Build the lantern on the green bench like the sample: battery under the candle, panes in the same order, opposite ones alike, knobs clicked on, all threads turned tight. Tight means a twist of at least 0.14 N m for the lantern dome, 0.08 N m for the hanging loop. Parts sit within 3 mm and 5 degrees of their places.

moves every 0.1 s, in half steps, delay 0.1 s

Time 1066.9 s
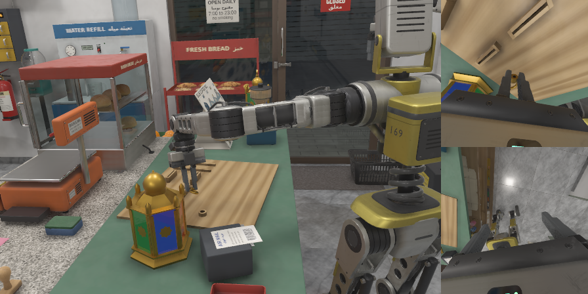C520 R653548609500600500596500527110e710510568 L472633521508596475594501533015e500564473

L572498564497536500500
L572498564496536498500
L572498564496536498500
L567502558496532498500
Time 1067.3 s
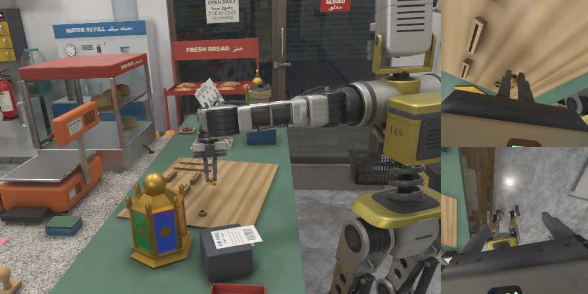C520 R653548609500600500596500527110e710510568 L487632535501596471600501506015e498565481

L556508549496528498500
L537516531499518499500e494502541
L516526515500508500500
L504532504
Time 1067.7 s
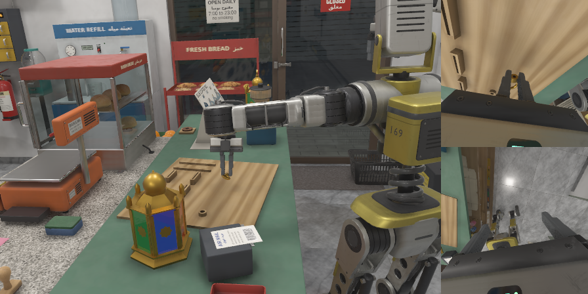C520 R653548609500600500596500527110e710510568 L499634546495595469599500485015e496567492

L500536500
L500534500
L500530500
L499520499
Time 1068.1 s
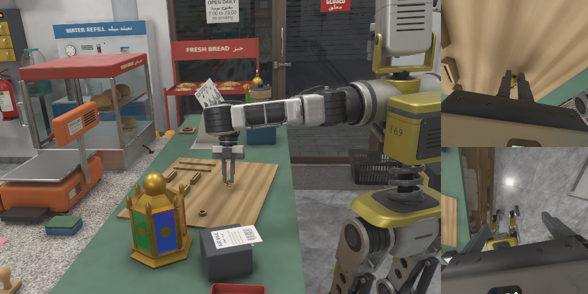C520 R653548609500600500596500527110e710510568 L500641546495595469599500484015e496568495

hold
L500502500
hold
hold
hold
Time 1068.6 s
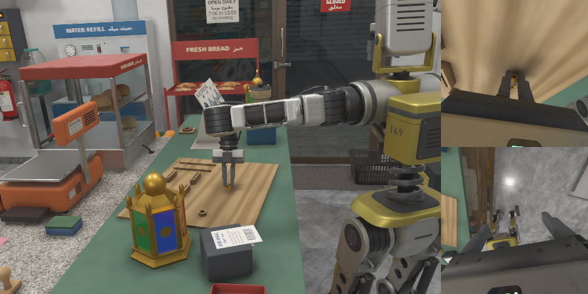C520 R653548609500600500596500527110e710510568 L500644546495595470599500484015e496568495

L500500500
L500504500
L499508501
L500510503
hold
L500502500
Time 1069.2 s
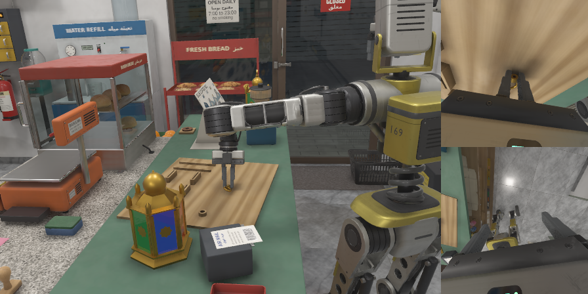C520 R653548609500600500596500527110e710510568 L500646547495595469599500484015e496569496

hold
hold
L500500500500500500515
hold
hold
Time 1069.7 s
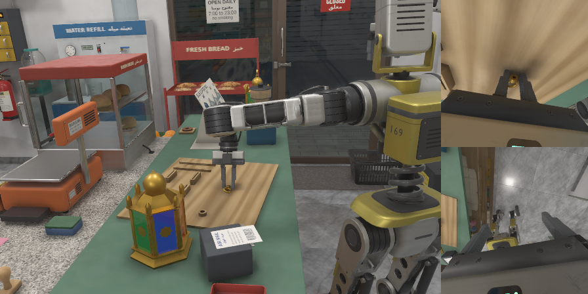C520 R653548609500600500596500527110e710510568 L500646547495595470599500484022e496569496

hold
L500498500
L501484504
L502468509
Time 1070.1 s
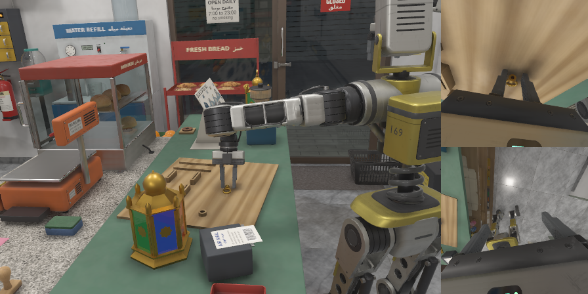C520 R653548609500600500596500527110e710510568 L500645547495595469599500484030e496569496

L502456511
L501452513
L501456513
L501466510
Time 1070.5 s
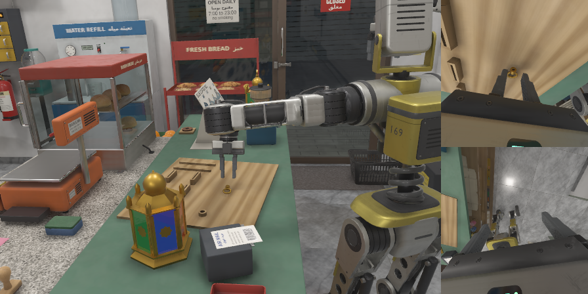C520 R653548609500600500596500527110e710510568 L500636549495595470599500484030e496568496

L503482506
hold
hold
hold
